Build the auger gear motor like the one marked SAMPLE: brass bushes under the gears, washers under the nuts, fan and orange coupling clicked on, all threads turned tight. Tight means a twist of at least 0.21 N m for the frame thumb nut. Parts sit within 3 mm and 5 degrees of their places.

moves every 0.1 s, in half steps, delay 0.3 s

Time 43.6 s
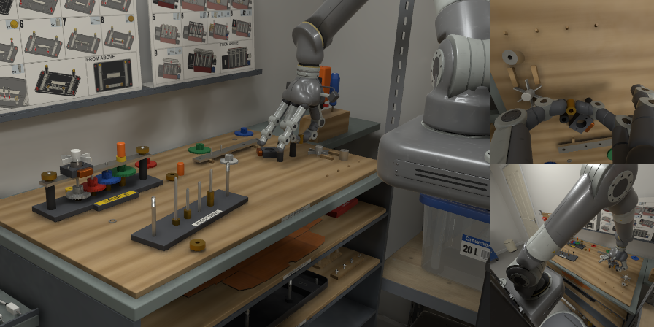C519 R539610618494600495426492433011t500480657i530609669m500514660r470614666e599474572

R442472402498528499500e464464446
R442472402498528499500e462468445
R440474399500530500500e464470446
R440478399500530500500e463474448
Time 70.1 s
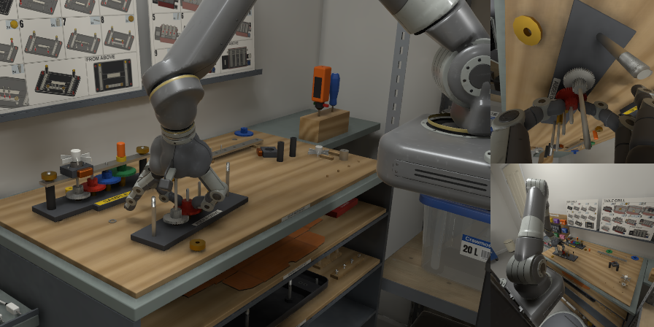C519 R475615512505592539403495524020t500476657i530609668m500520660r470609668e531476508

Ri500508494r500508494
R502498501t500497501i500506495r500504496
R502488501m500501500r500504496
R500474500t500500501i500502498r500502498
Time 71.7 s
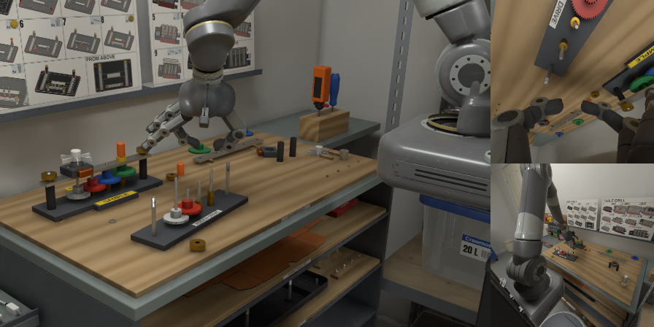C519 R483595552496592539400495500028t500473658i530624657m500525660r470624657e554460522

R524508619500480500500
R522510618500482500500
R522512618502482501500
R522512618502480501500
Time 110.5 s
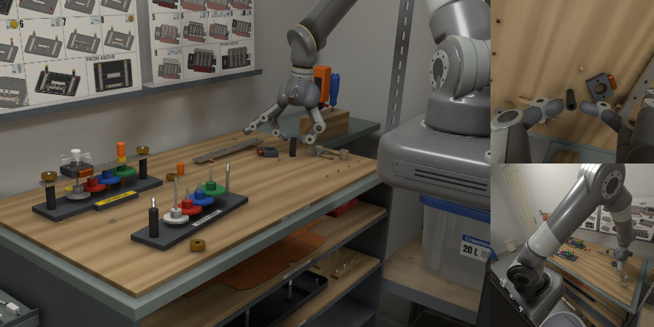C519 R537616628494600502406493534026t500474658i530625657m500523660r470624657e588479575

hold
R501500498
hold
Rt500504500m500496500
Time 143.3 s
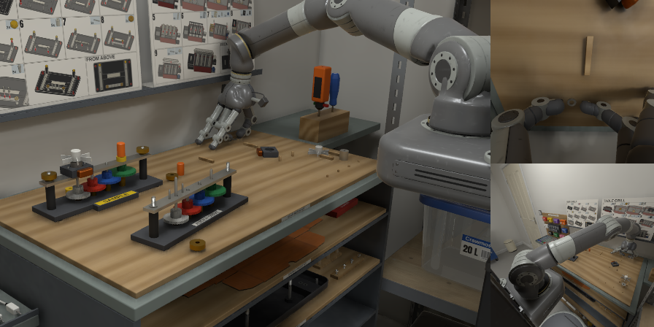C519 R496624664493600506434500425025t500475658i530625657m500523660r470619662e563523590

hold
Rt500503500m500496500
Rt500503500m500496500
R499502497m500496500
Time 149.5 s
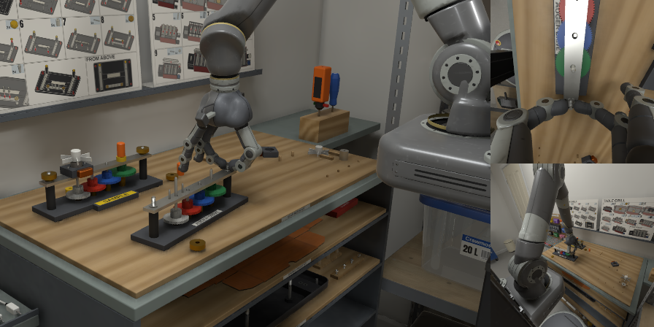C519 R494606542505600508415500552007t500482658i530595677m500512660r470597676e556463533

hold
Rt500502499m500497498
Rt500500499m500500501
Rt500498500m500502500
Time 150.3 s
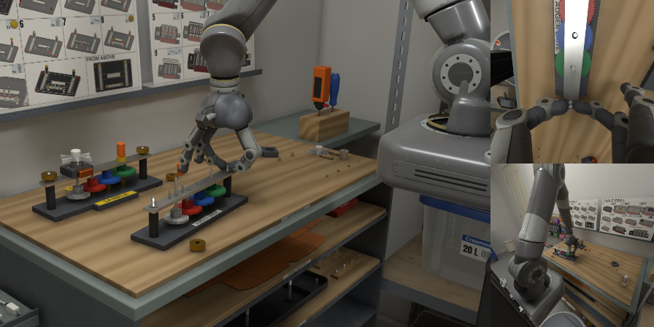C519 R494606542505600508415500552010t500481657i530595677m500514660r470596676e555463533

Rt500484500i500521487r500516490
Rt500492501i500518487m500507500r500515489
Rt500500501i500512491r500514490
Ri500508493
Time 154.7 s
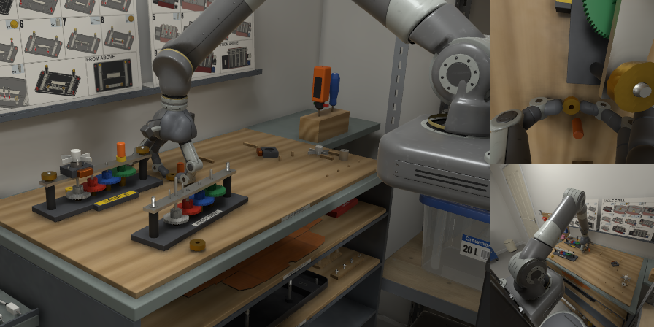C519 R460624573496600503420495560026t500472658i530621660m500522660r470624657e537491554

Rt500504499i500494505m500495498r500493506
R500498500i500492506r500492506
R500490500i500492506r500492506
R500482500i500494505r500492506
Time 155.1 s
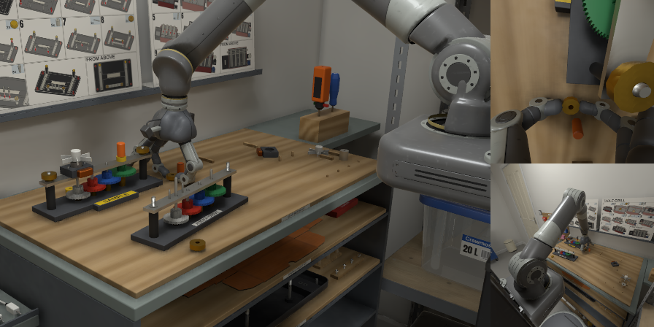C519 R460624573496600503420495560025t500472657i530619661m500521660r470620661e537491554

R500478500i500493504m500495498r500492505
R504472495i500495503r500493505
R513462490
R527448477500498500500i500495503r500495503
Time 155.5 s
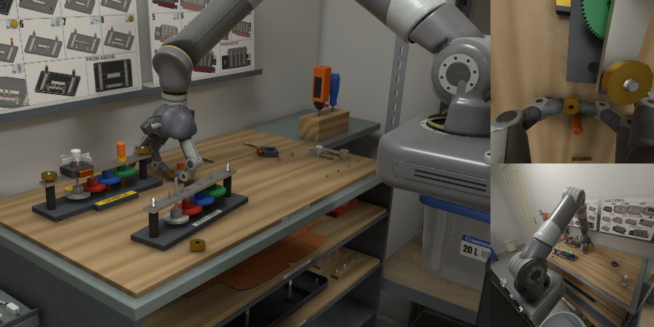C519 R460622573496600503420494560025t500473657i530611668m500521660r470611668e537490554

R542434461500496500500r500499500
R555430447500496500500
R566434436498494499500i500498501r500499500
R574446431499494497500r500496502e564434462
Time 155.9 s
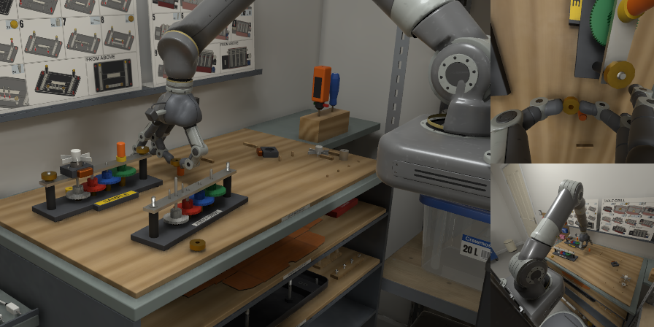C519 R466610568495600504419494559025t500473658i530604672m500521660r470603672e545479549

R579458427499492497500
R578476429499492497500i500498501
R568494435499494497500
R551506452
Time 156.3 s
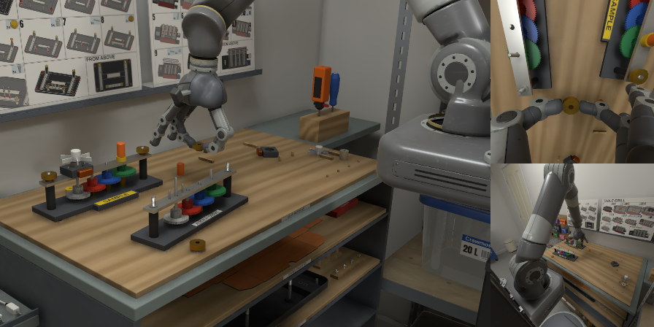C519 R481598553494600504417493555024t500473658i530602673m500521660r470602673e559464539

R531512472
R514510487498498499500
R504506495
hold
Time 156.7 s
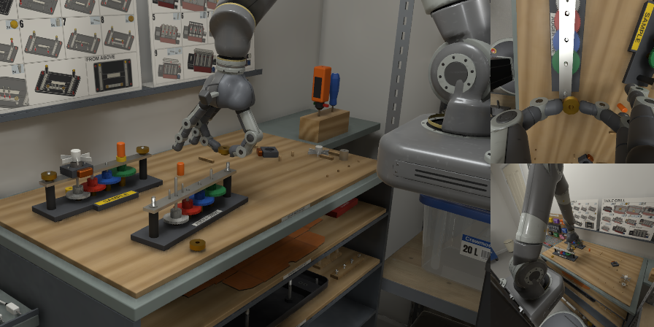C519 R493597542495600504415494553024t500473658i530601674m500521660r470601674e565458533

hold
hold
R500504500499500497500
R500510500
R500514500498500499500
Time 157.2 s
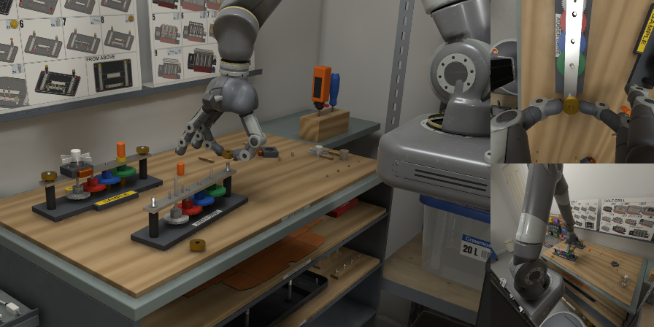C519 R494599541495600503415494552024t500473658i530601674m500521660r470601674e565458533

R500514500
R502510501
R500508500
R500506500
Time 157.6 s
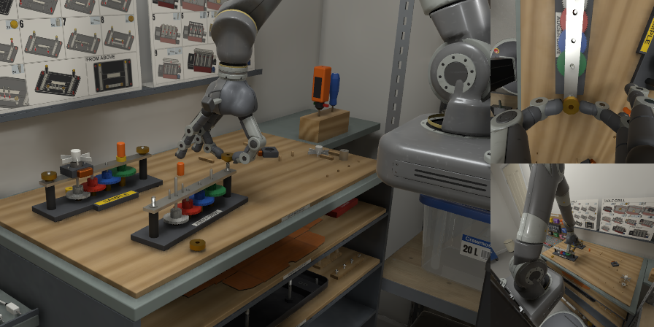C519 R494601541496600502415496552024t500473658i530601674m500521660r470601674e563459534

hold
hold
hold
R500502500
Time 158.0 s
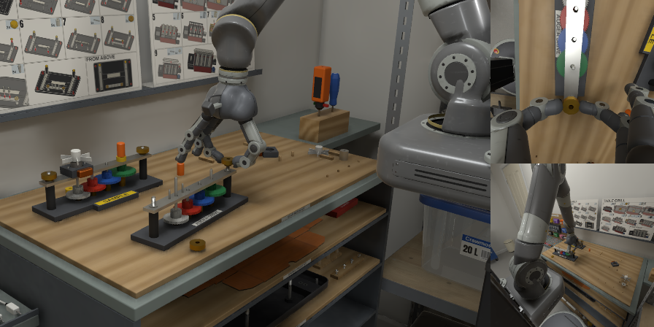C519 R494603541496600502415496552024t500473658i530601674m500521660r470601674e562460535

R500506500
R500508500
R500508500
hold
hold
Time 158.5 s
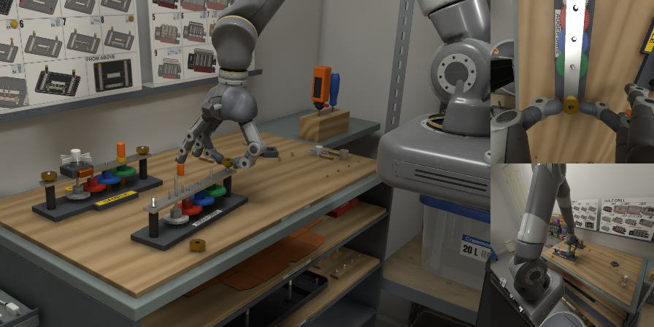C519 R494604541496600502415496552024t500473658i530601674m500521660r470601674e562460535

Rm500496499
Rt500501500m500499500
Rt500499500m500501500
Rt500498500m500502500
Rt500496500m500503500
hold
Rt500498500i500503498m500503500r500503498
Rt500501500i500513492m500503500r500513492
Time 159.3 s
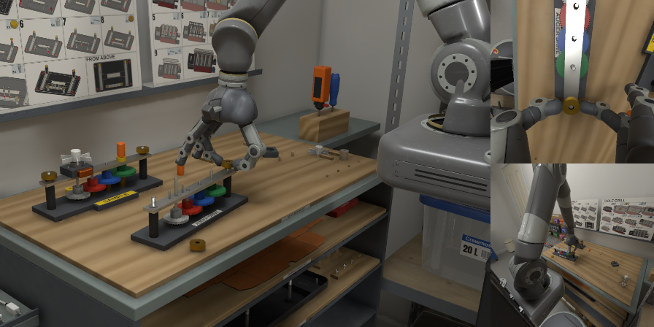C519 R494604541496600502415496552027t500472657i530601674m500522660r470601674e561461536

Ri500516490r500516490
Ri500516489r500517488
R498500499i500512491r500512491
R495502491i500508493r500508494
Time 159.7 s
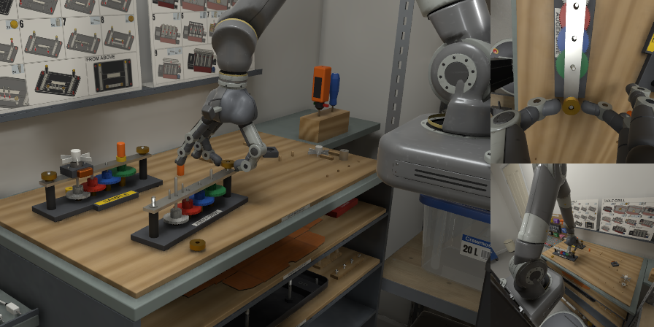C519 R494605541496600502415496552033t500470657i530605671m500526660r470605671e561461536

R492504484
R489506480502500501500r500501499
R493506482r500501499
R510504480i500501499r500502498
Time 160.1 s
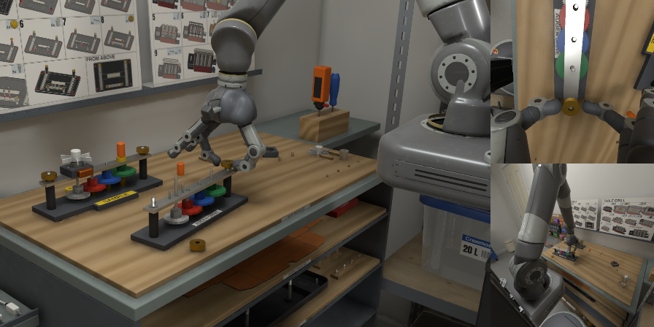C519 R493605541496600502415496552033t500471657i530622659m500527660r470623658e560461535

R527500483
R521498502
R506500522r500503497
R508502532
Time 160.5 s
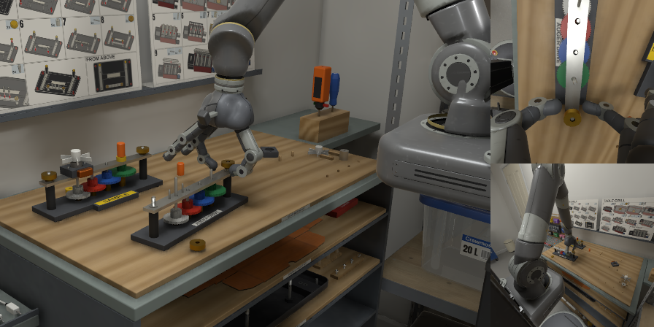C519 R493606536496600503415495552033t500471657i530624657m500527660r470623659e560460532

R519500532m500498499
R529500525500502500500m500497499
R525500519m500495498
R491500527m500494498
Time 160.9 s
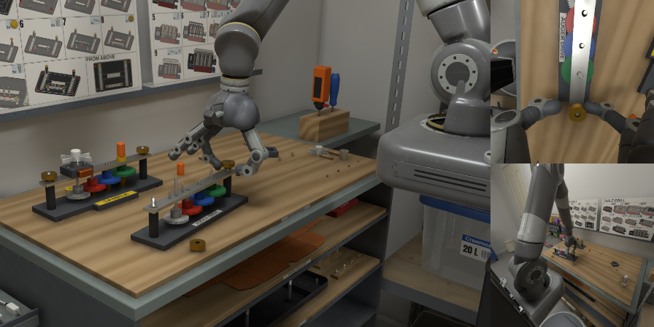C519 R495606539496600503414495552035t500471657i530624657m500529661r470622659e561460534

R454500533m500494498e478522527
R460502512m500499500e480516517
R485502483
R485498468t500503500m500502501
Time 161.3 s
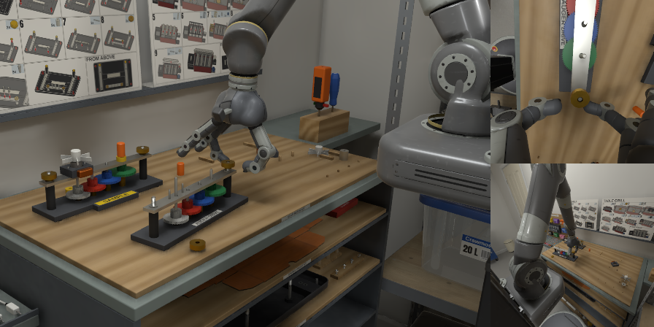C519 R496606545496600503415495552032t500471657i530624657m500526660r470622659e561462538

R477500467
R469500476t500504499
R475500483t500506499
R510500476
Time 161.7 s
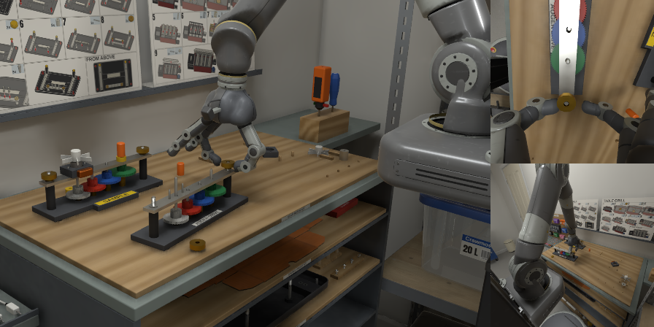C519 R493606543496600502415495552035t500468658i530624657m500526660r470622659e560462537

R541498470t500508498
R538498488t500503499
R517500516t500499500
R510502532
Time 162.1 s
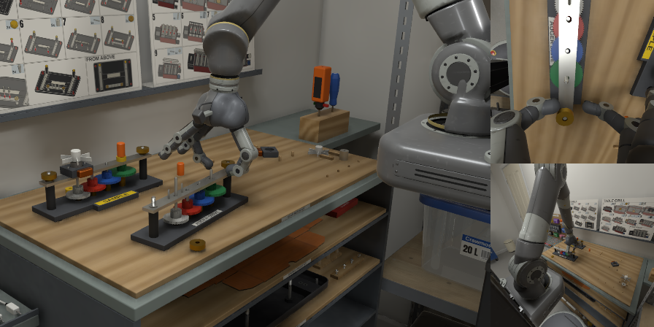C519 R490606538496600503415495552034t500470659i530625657m500527660r470622659e558462535

R518502534m500498499
R529500525m500497499
R525500519m500496498
R489500526m500494498
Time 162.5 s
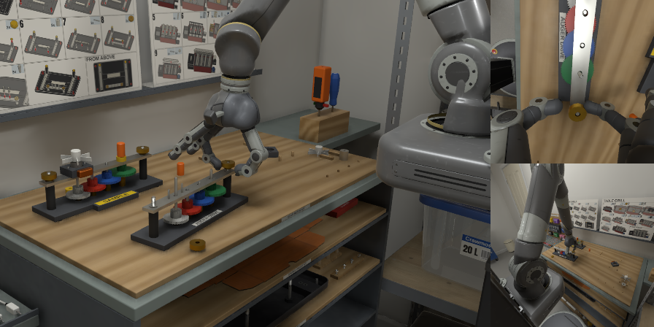C519 R495606539496600503415495552034t500472658i530624657m500529661r470622659e561460534

R454500533
R460502512m500498500
R485500483m500501501
R486498466
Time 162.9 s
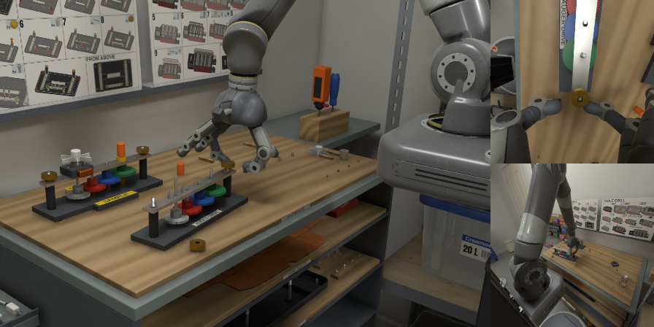C519 R496606546496600503415495552032t500471658i530624657m500526660r470622659e561462538

R477500467t500503499
R471502477t500505499m500501500
R475500483t500506498
R508498475t500507498
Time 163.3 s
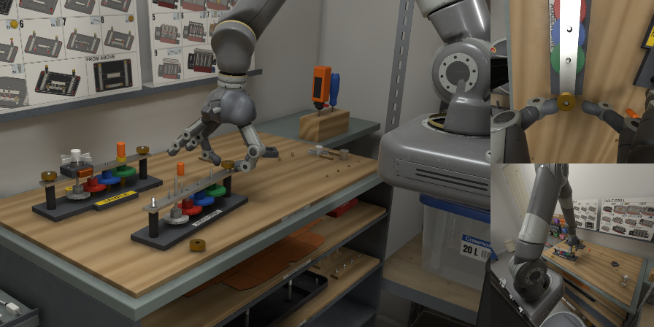C519 R492606542496600502415495552036t500467659i530625657m500526660r470622659e559462536

R542498468e524482484
R538500488t500503499
R516500518t500499500
R508502532
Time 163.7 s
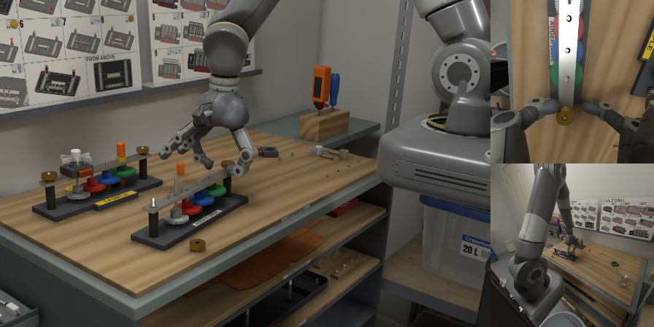C519 R490606538496600503415495552034t500470658i530625657m500527660r470622659e558462534

R519500532m500498499
R529498523m500497499
R525500519
R489502526m500494498
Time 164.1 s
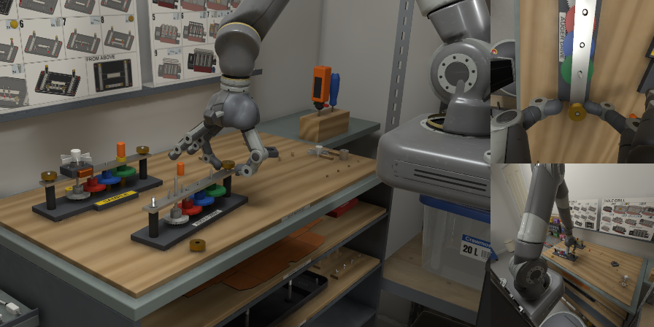C519 R495606539496600503415495552034t500472658i530625657m500529661r470622659e561460534

R454500533m500494498
R460500512m500498499
R485500483m500501500
R486498466t500502500
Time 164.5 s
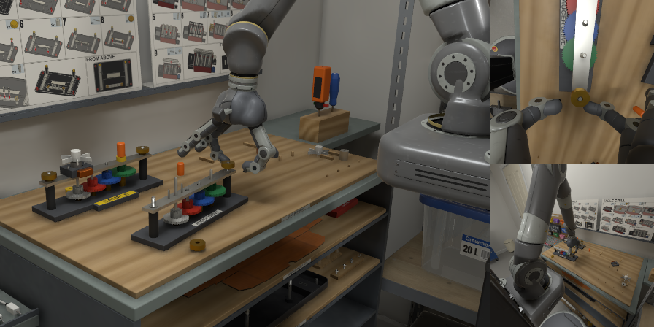C519 R498606545495600503415495552033t500471657i530625657m500527660r470622659e563460537

R477500467t500503500
R469502476t500504499
R475500483t500506499
R510498476
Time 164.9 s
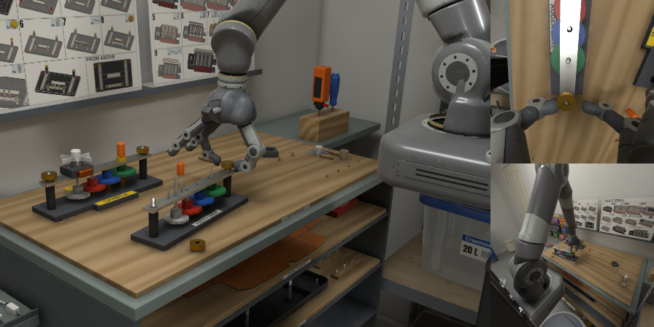C519 R493606543496600502415495552035t500468658i530625657m500526659r470622659e560462537

R541498470t500508498
R540500488t500503499
R516500518t500500499
R510502532t500498500
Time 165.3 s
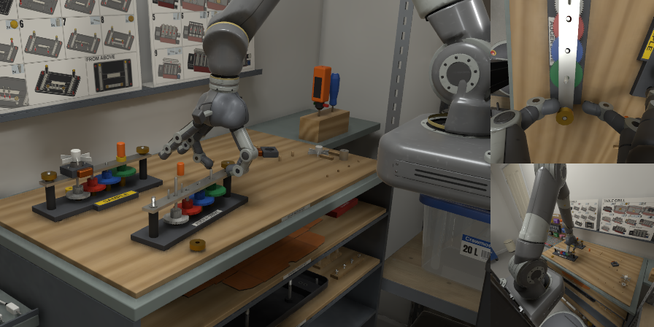C519 R490606538496600503415495552034t500470659i530625657m500527659r470622659e558462534

R519502532m500498500
R529500525
R525500519m500496499
R489500526m500495498
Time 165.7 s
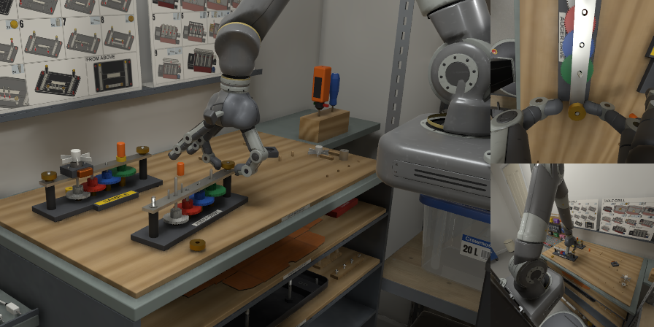C519 R495606540496600503415495552035t500472658i530625657m500530660r470622659e562460534

R455500531m500495498e478522527
R460502512m500498500
R485500485m500501500
R485498468
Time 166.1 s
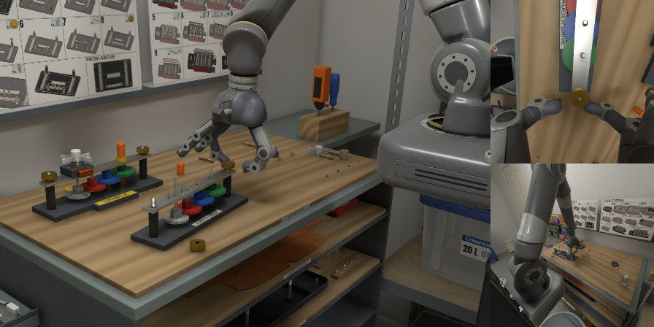C519 R496606545496600503415495552032t500471658i530625657m500527660r470622659e561462538

R478500465t500504499m500501500
R470500474
R475500483t500506498
R510500476t500507498
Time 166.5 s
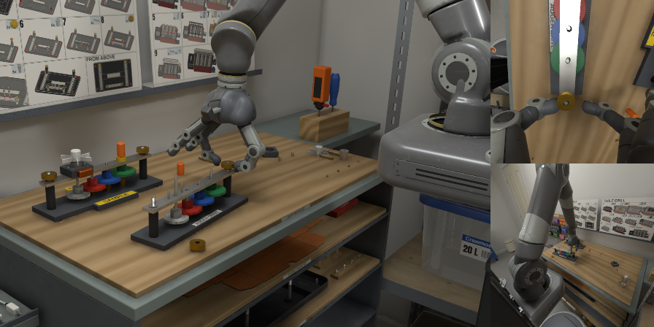C519 R492606542496600502415495552036t500467659i530625657m500527660r470622659e559462536

R541498470
R538498488t500503499
R516500518t500499500
R510502532
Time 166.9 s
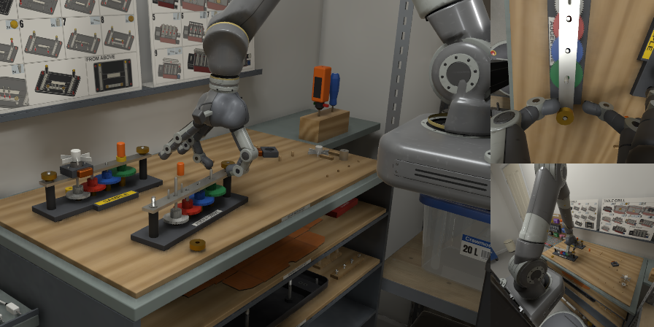C519 R492606537496600503415495552032t500471658i530625657m500527660r470622659e559461533

R518502534
R527500522m500497499
R525500517m500496499
R491500527m500495499
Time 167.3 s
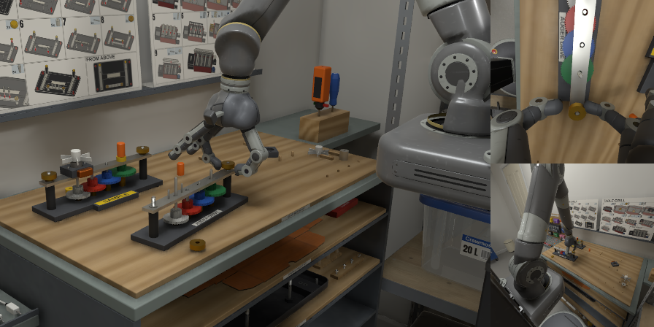C519 R495606540496600503415495552035t500472657i530625657m500530661r470622659e562460535

R455500535m500494499
R459502526m500498500
Rm500501500
Rt500502500
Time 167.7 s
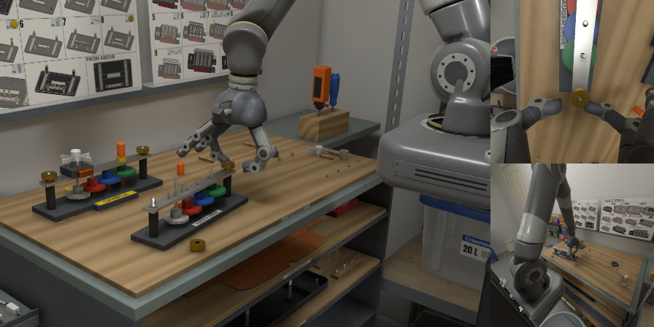C519 R497606544495600503415495552033t500471657i530625657m500528660r470622659e563460536

hold
R494500498t500503500
R495498485
R495500472t500504500
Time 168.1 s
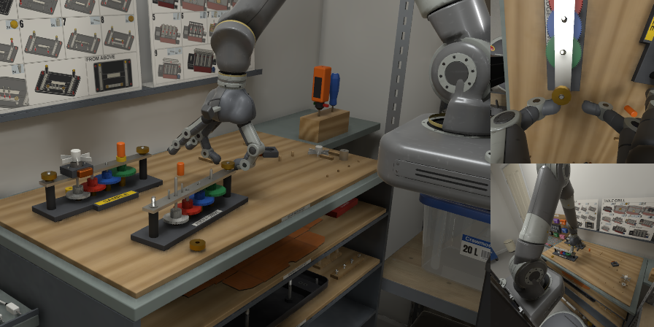C519 R493606548496600502415495552035t500469658i530625657m500527660r470622659e560462538

R487500464
R477500467t500505499
R469500476
R471500481t500507498
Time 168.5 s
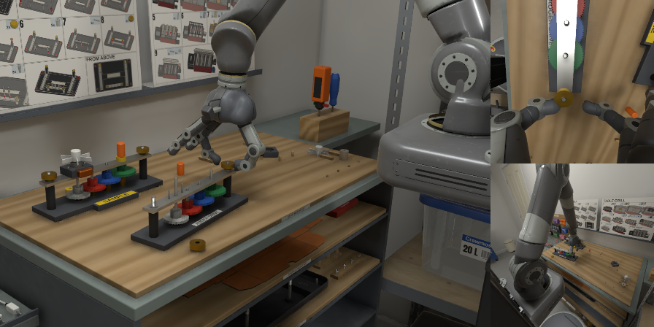C519 R493606546496600502415495552035t500469658i530625657m500527660r470622659e560462537

R507500477
R541498470t500508497e524482484
R538498488t500503498
R516498518t500499500
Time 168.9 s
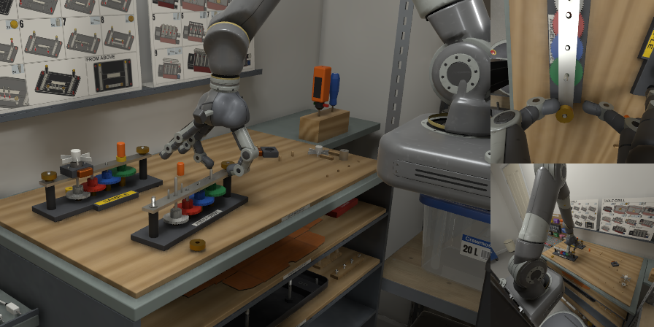C519 R489606539496600503415495552036t500468660i530625657m500527660r470622659e558462534

R508502532t500497500
R517502531t500497501
R527500522m500497499
R525500519m500496498
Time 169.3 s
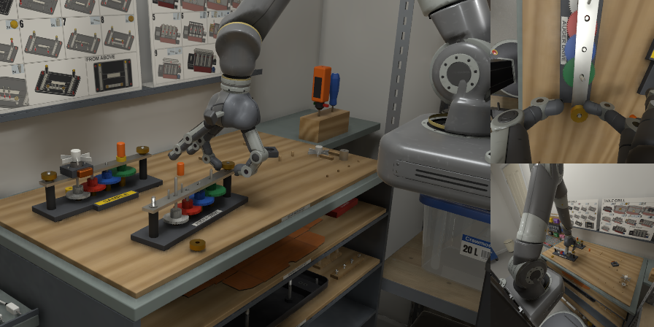C519 R495606538495600503415495552033t500473657i530625657m500529661r470622659e561460534

R489500526m500494498
R456500533
R460502512m500499500
R485500483
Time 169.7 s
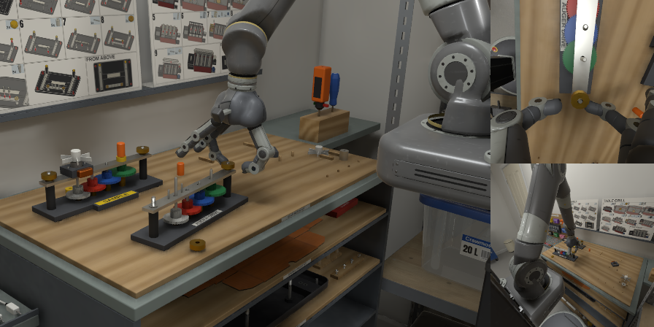C519 R499606544496600503415495552034t500471658i530625657m500529660r470622659e563460536

R486498466m500501501
R478502465t500504499
R471502477m500501500
R475500483t500506498
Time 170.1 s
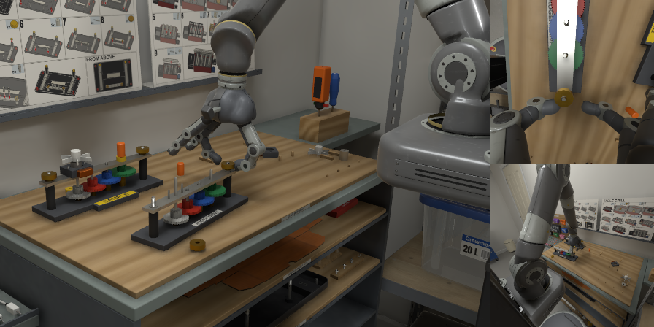C519 R493606545496600502415495552035t500468659i530625657m500526660r470622659e560462537

R510498476
R541498470t500508497
R538498488t500503499
R516500518t500499500
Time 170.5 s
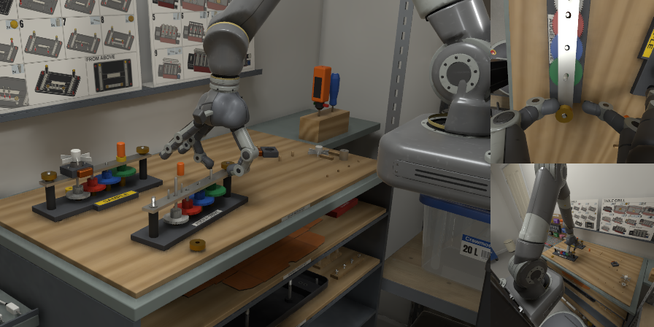C519 R489606539496600503415495552037t500467659i530625657m500527660r470622659e557463535

R510502532m500499500
R519502532
R527500522
R525500519m500496498
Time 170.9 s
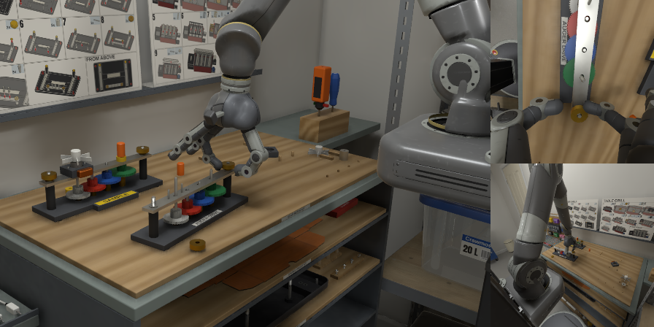C519 R495606537495600503415494552033t500473657i530625657m500529660r470622659e560460533

R491500527m500494498
R456500533e479522528
R460502512m500499500
R485500483
